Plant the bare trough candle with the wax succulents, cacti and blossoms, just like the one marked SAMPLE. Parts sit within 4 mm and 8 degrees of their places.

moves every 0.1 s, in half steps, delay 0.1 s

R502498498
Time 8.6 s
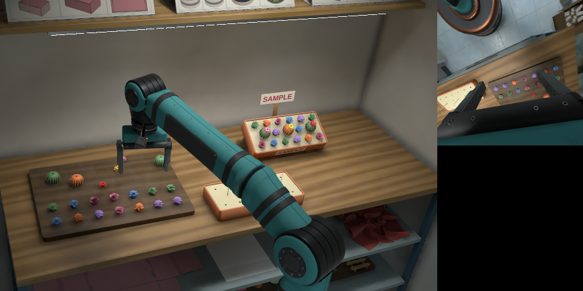C533 R469721562500600500403500478110

E490497
E467491
E440484
E426480
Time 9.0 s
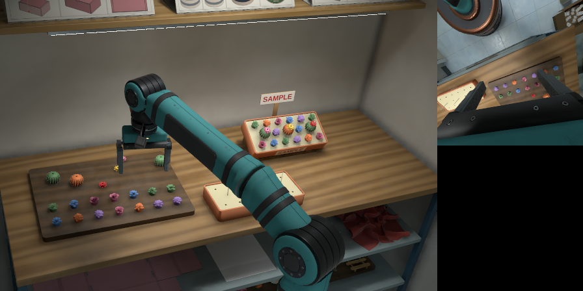C533 R469721562500600500403500478110

E434482
hold
hold
hold
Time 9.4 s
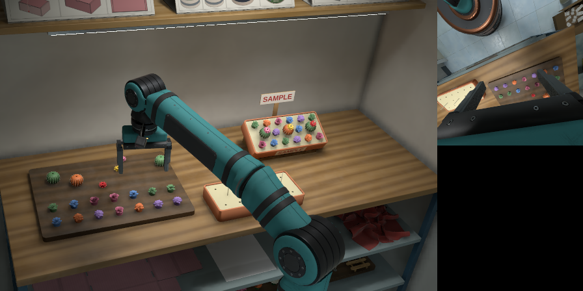C533 R469721562500600500403500478110

hold
hold
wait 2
B502501500
B511505500
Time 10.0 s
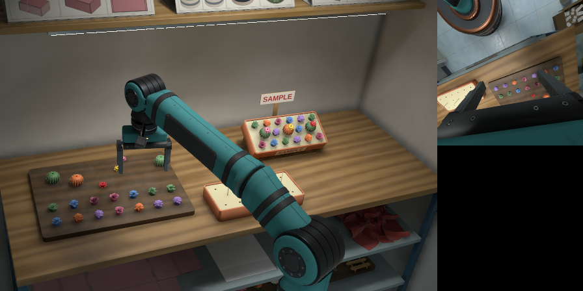C533 R469721562500600500403500478110

B522511500
B526513500
B519510500
hold
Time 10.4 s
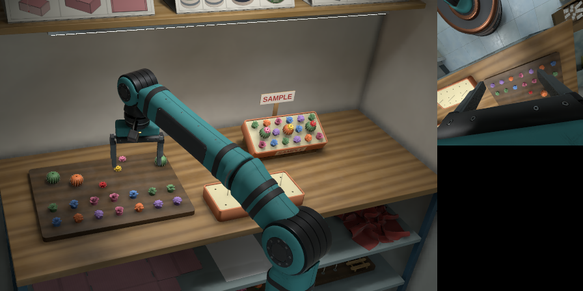C533 R463721571500600500403500478110

hold
hold
hold
R500500502
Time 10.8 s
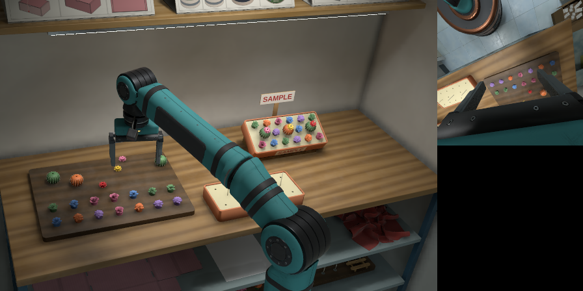C533 R463721570500600500403500478110

hold
hold
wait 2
E504507
E519529
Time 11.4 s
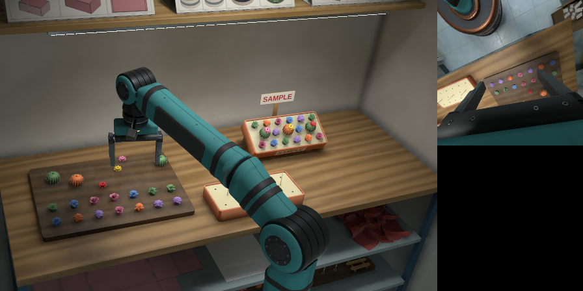C533 R463721570500600500403500478110

E542561
E565594
E580617
E584624
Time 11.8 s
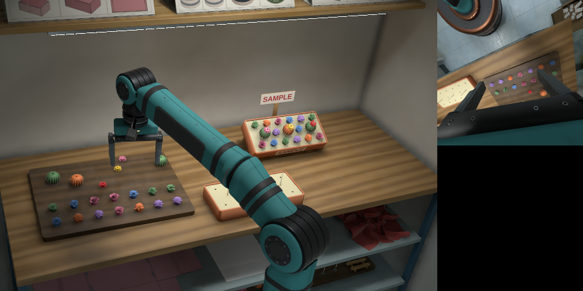C533 R463721570500600500403500478110

E577612
E558584
hold
hold
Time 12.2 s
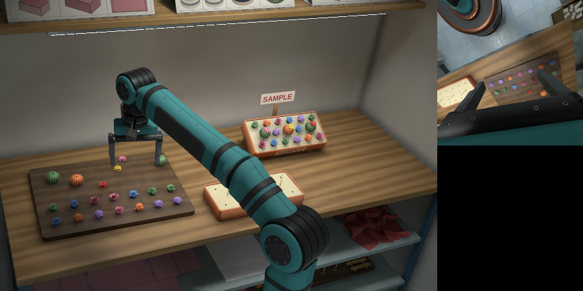C533 R463721570500600500403500478110

hold
hold
hold
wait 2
R501512513
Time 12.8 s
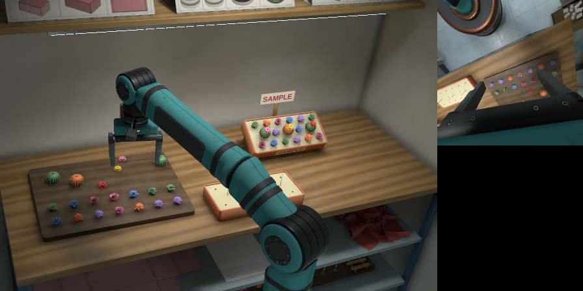C533 R463721570500600500403500478110

R499530531500500500460
R495558556500500500460
R491578574500500500460
R488594588500500500469
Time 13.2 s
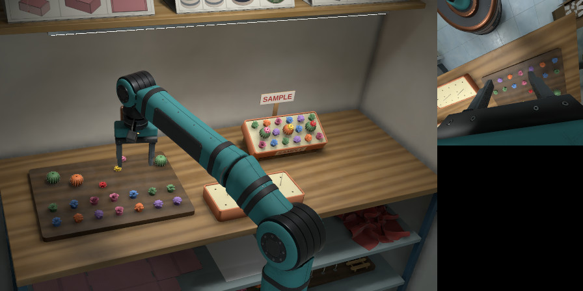C533 R462727577500600500403500478068

R489598592
R491598594
R491598594
R490598596
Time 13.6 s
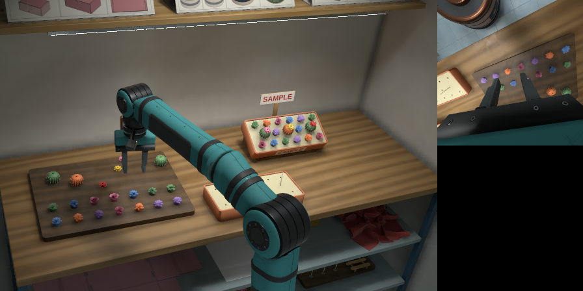C533 R459745593500600499403500478043

R490600596
R489600594
R489598592502498500500
R492594580
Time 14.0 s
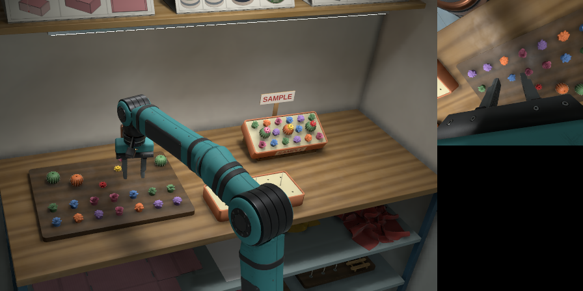C533 R457763610500600499403500478043

R493586564
R497570538
R500550516
R501528502
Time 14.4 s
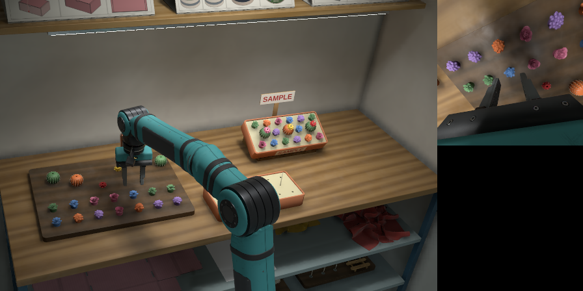C533 R456777621500600500403500477043

hold
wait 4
R502496499
R504494499
R505494497
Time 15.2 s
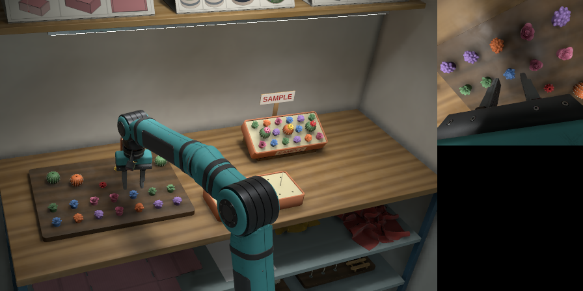C533 R456780621500600500403500477043

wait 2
R502496499
hold
R502498499
R502508499
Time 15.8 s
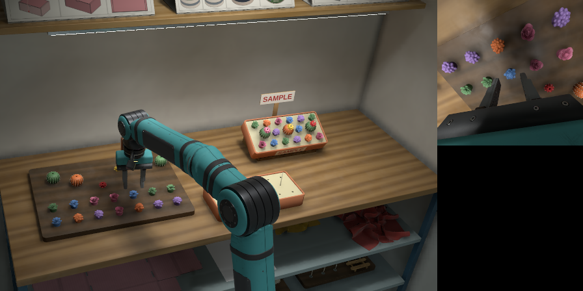C533 R456780620500600500403500477043

R502520499
R502532499
R502538499500500502497
R502536499
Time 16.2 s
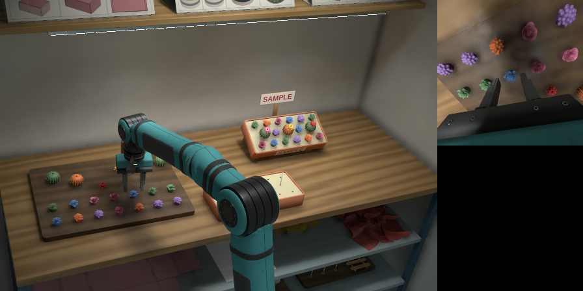C533 R456784620500600500403500477043

R502526499500500500497
R500514498
R500504498500500500497
hold
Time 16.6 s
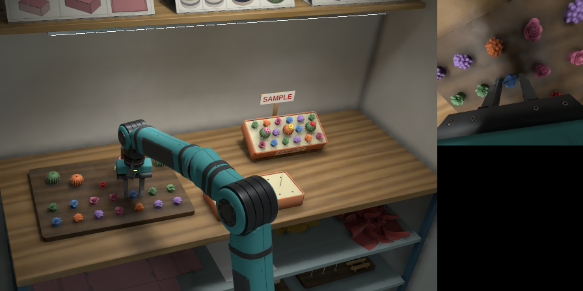C533 R456789620500600500403500477034

R502498499500500500497
hold
R502498499502500500497
hold
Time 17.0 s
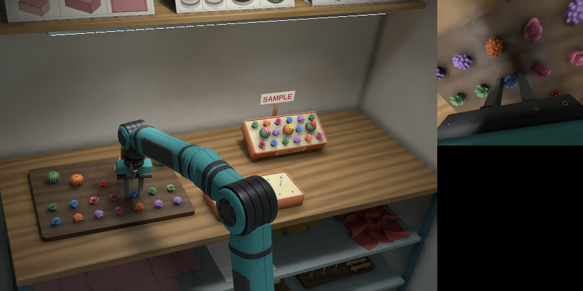C533 R456789620500600500403500477031

R502498499500500500497
hold
hold
hold
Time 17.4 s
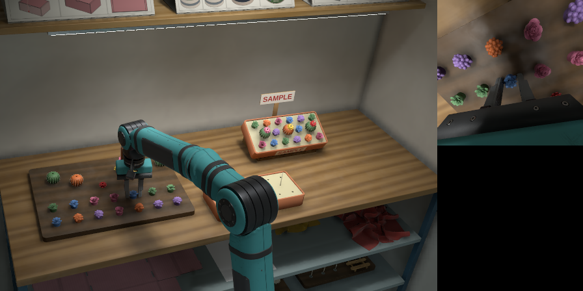C533 R456789620500600500403500477031

R502476499
R504452499
R512416501
R528398503
R564404509
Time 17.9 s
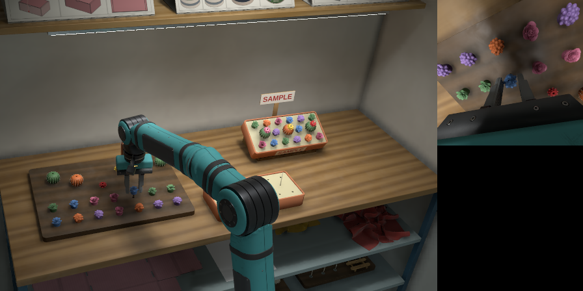C533 R457782620500600500403500477031

R599426515
R625450520
R635468520
R637476520
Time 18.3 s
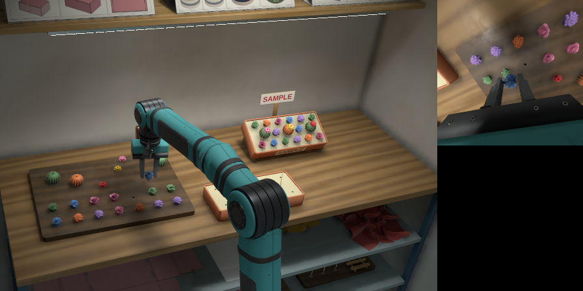C533 R471769623500600500403500477031

R639478519
R639478521
R639478521
R639480521
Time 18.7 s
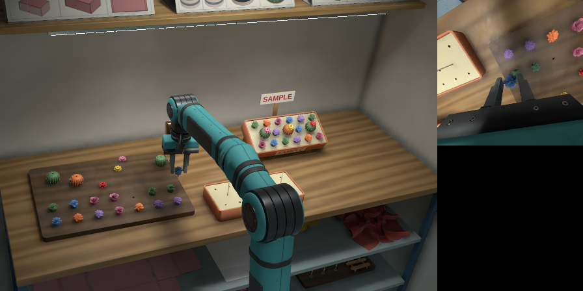C533 R494765627500600500403500477031

R639480519
R639480519
R639480521
R637480520
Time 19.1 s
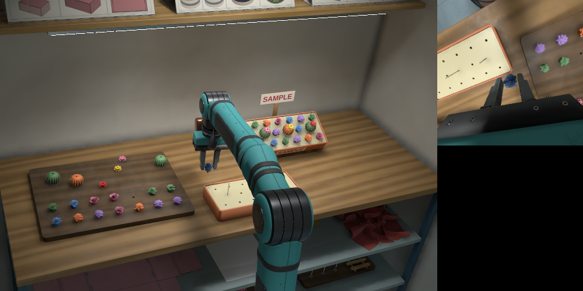C533 R518761630499600500403499477031

R637480520
R637486520
R639494521
R635516520
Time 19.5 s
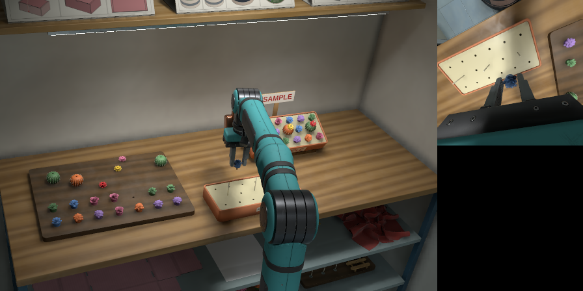C533 R542759634499600500403499477031

R625536520
R595562514
R564576509
R532572504
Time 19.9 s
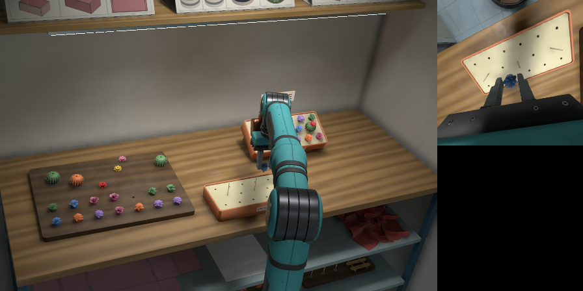C533 R564764638499600500403499477031

R512554501
R502530499
hold
hold
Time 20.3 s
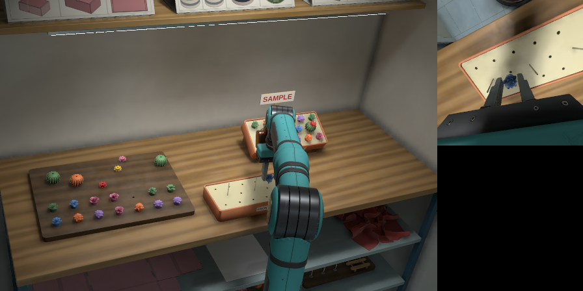C533 R568775639500600500403500477031

hold
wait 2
R497498497
hold
R497498497
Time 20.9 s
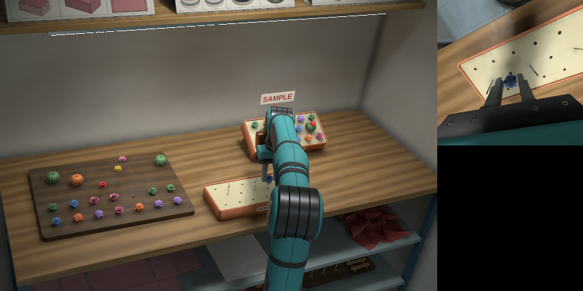C533 R568775638500600500403500477031

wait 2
R499500498
R499504498
R499508498
R499510496
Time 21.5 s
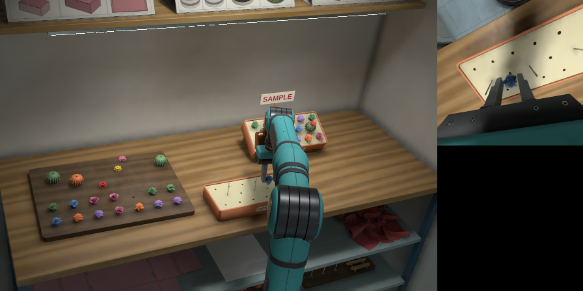C533 R567776638500600500403500477031

R499512496
R499512496
R499512498
R500512498
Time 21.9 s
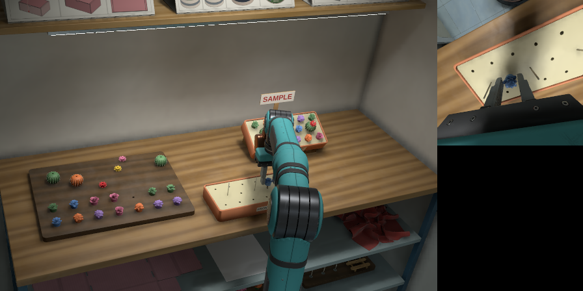C533 R567778638500600500403500477031

R500512500
R499512498
R499510498
R499506498
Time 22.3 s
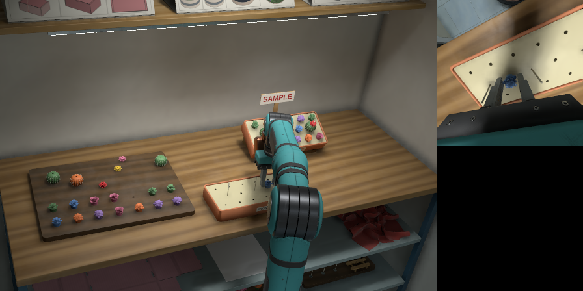C533 R567781638500600500403500477031

hold
hold
hold
R500498498500500500508
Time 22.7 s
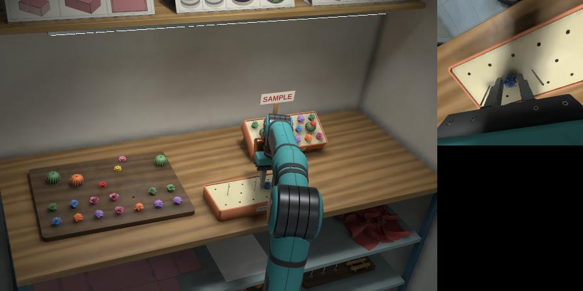C533 R567782638500600500403500477031

hold
hold
R499498498
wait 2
R499476498
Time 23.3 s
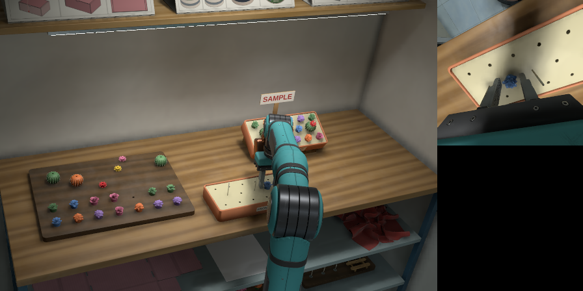C533 R567782638500600500403500477039

R499450498
R497414497
R487392495502500500504
R454396485
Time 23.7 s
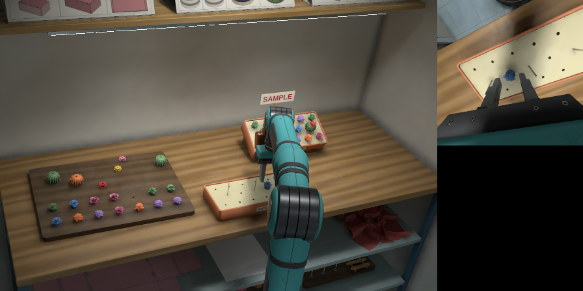C533 R567773638500600500403500477040

R418416474
R387454465
R372482461
R366504460
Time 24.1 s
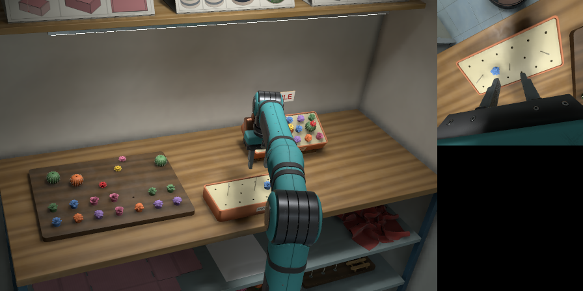C533 R553760634500600500403500477043

R364514459
R364520459
R366524460
R368528458
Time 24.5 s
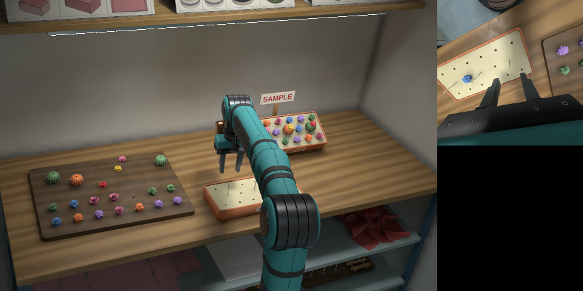C533 R530762627501600500403501477043

R370536459
R370540461
R374546461
R389552467
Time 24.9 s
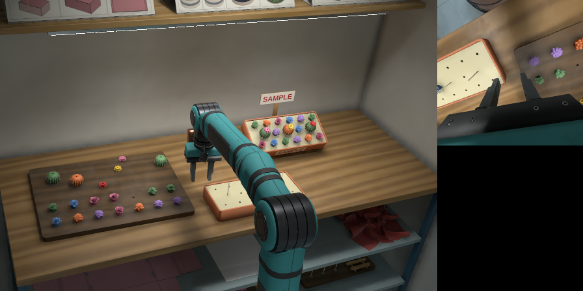C533 R507769621501600500403501477043

R410554472
R445552483
R474546490
R495530497
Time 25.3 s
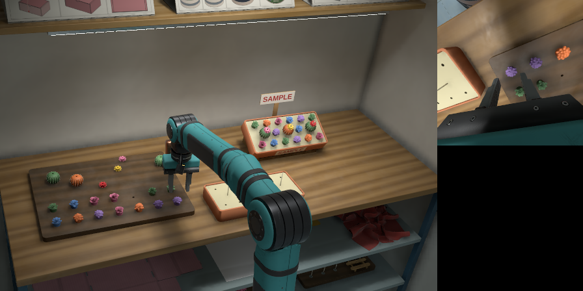C533 R492778617501600500403501477043

hold
R502502499
hold
hold
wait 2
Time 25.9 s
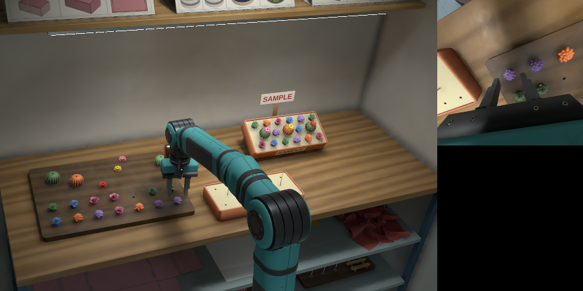C533 R492781616500600500403500477043

R504498499
hold
hold
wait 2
R500508500
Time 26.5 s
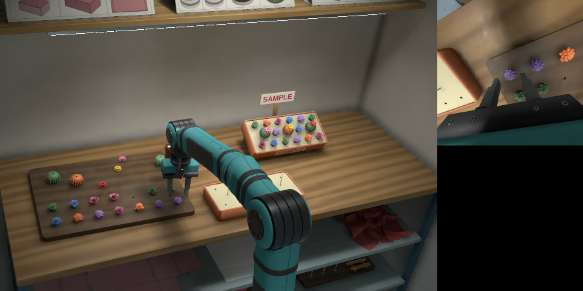C533 R492781616500600500403500477043

R500520498
R500530498
R500532498500500500497
R502528499
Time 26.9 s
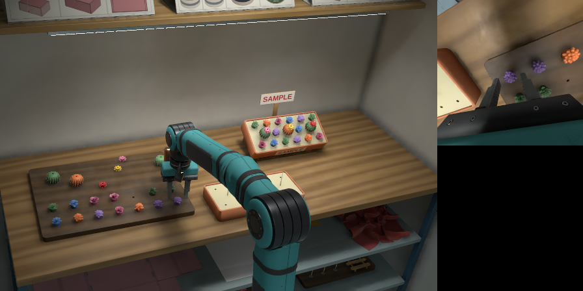C533 R492785616500600500403500477043

R502522499500500500497
R502510499500500500497
R500504498500500500497
R500500498500500500497
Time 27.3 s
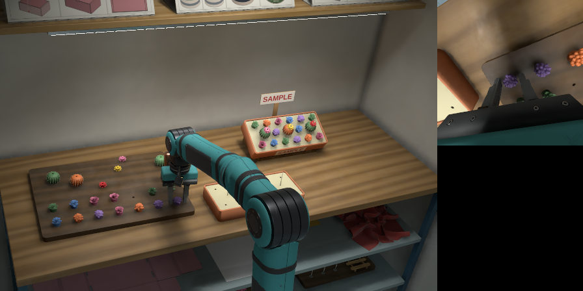C533 R492789616500600500403500477036

R500498498500500500497
R502496499500500500497
R502496499500500500497
hold
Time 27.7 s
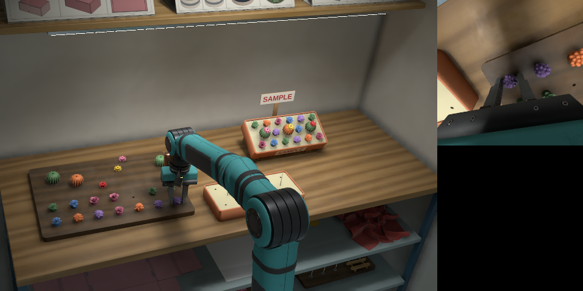C533 R492789616500600500403500477032

R500498498500500500497
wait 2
R502478499
R502456499
R508424500
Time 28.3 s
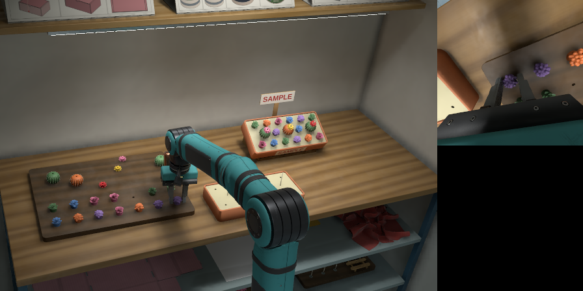C533 R492787616500600500403500477031

R518404502
R547400509
R576410516
R602426522
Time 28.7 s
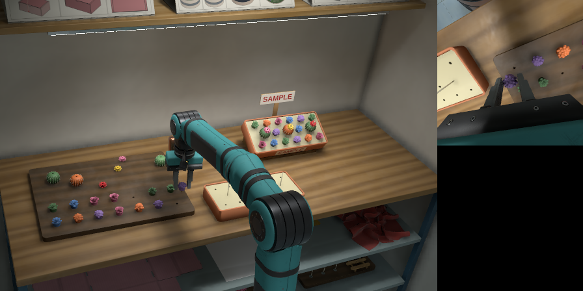C533 R497772617500600500403500477031

R614438523
R620446524
R622454525
R623468525
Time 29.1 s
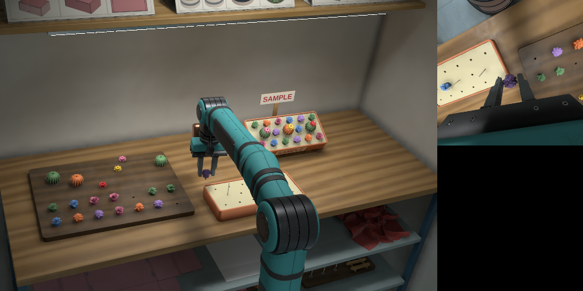C533 R516761622500600500403500477031

R625488526
R619518526
R606548523
R572570515
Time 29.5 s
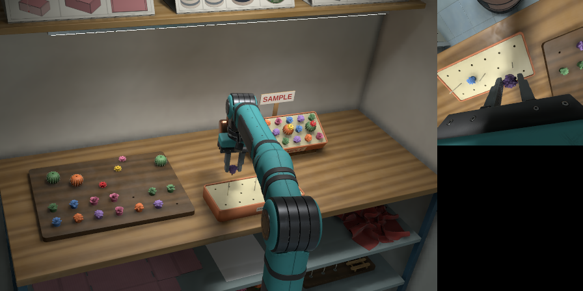C533 R537760627500600500403499477031

R541580508
R516568502
R504552499
R501528496
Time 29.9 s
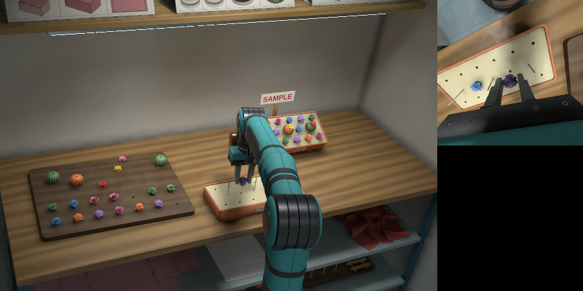C533 R545773628500600500403500477031

hold
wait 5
R499498498
hold
hold
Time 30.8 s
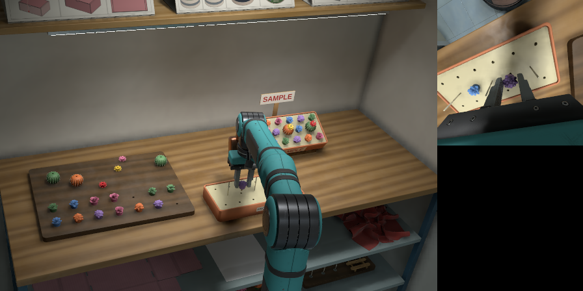C533 R545776628500600500403500477031

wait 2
R498502500
R498508500
R498512500
R500512498
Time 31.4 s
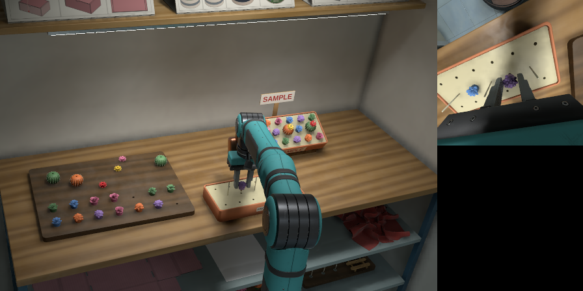C533 R544777628500600500403500477031

R500510498
R500510498
R500512500
R500512500
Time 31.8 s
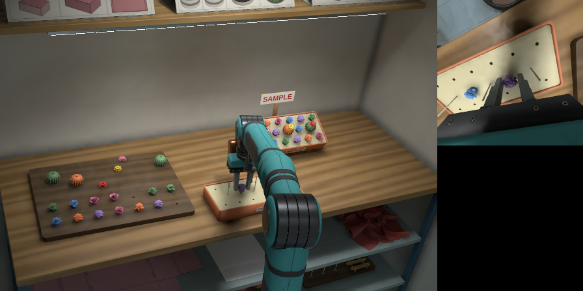C533 R544779628500600500403500477031

R500512498
R500508498
hold
hold
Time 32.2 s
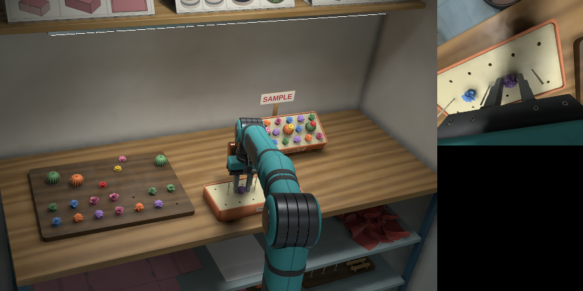C533 R545782629500600500403500477031

hold
R499498498500500500508
hold
hold
R500498498
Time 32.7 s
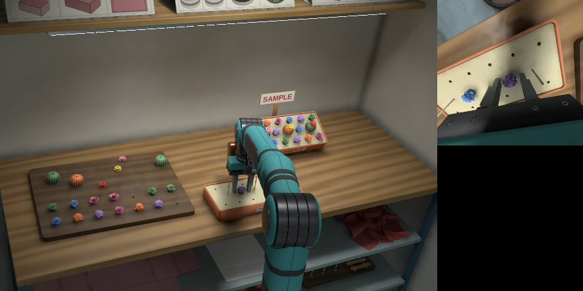C533 R544782629500600500403500477039

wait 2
R500478498
R500456498
R499422498
R494400501500502500516
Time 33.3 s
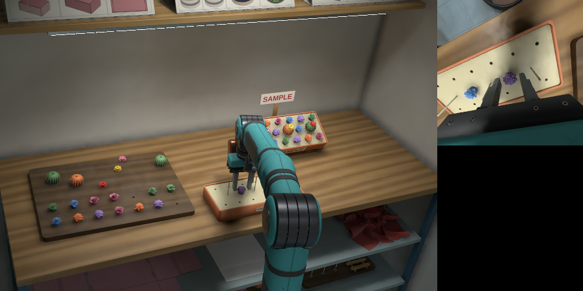C533 R545778628500600500403500477039

R472398516500506500500
R445412532500510500500
R415448549500518500500
R398482558500526500500
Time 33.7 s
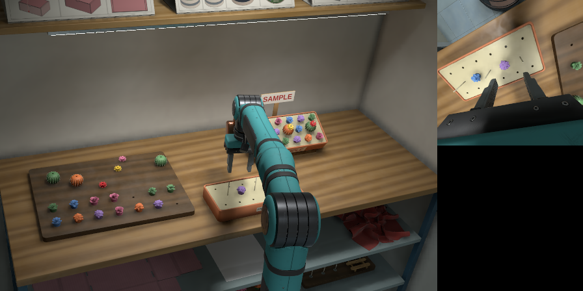C533 R539761632500600500402500481055

R389506563500530500500
R388518563500532502500
R388522562500532502500
R387524562500532502500
